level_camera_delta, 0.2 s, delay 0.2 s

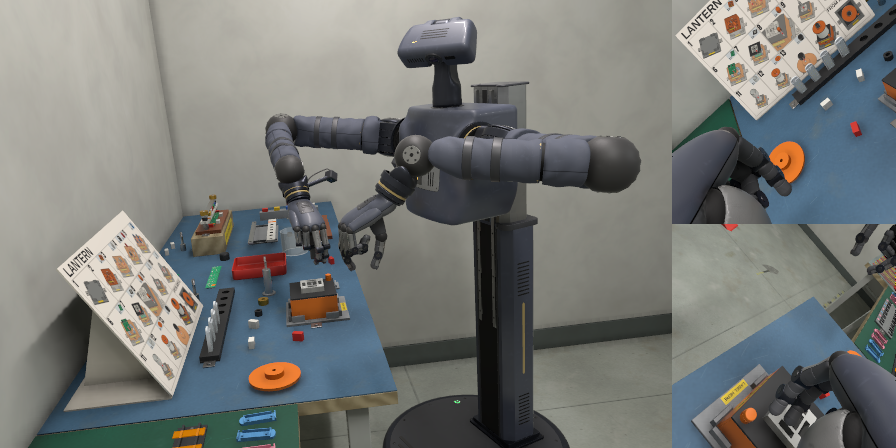R -84 437 1342, -1 100 0, 38 0 -93, 27, tips 14 26 124, 24 67 125, 6 68 125, -10 40 59, -22 40 54. L 19 363 1052, -1 100 0, 100 1 0, 15, tips 15 -26 125, 15 -68 125, 6 -43 74, -10 -40 66, -21 -39 60. Base. Camera 555, -2 26 97, 100 9 0

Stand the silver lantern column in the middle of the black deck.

R421483543501487499505t500497500i500503500m500503500r500500505l501498504 L499500501500500500499t500500500i500501500m500500500r500500499l500500500
